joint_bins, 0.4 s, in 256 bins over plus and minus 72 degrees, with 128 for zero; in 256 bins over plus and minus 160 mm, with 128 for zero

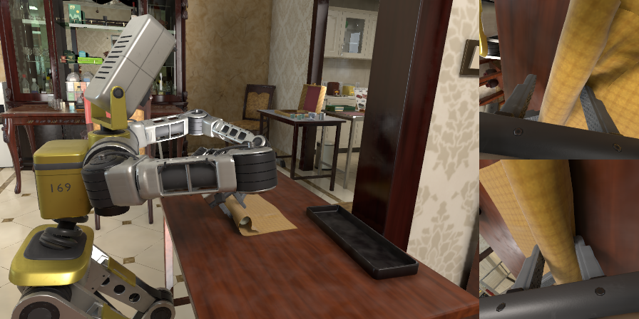R joints 101 28 -102 133 56 -76 18, 387 -24 36, 55 21 -81, -82 -1 -57, 39. L joints 99 24 -105 81 136 -91 -34, 387 61 36, -58 -21 -79, 81 0 -59, 60. Torso joints 240. Base. Camera 103 -914 440, 30 92 -26, 95 -30 4

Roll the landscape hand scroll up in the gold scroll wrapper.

126 129 139 96 188 132 88 82 146 141 123 168 94 162 146 140 128 128 128 128
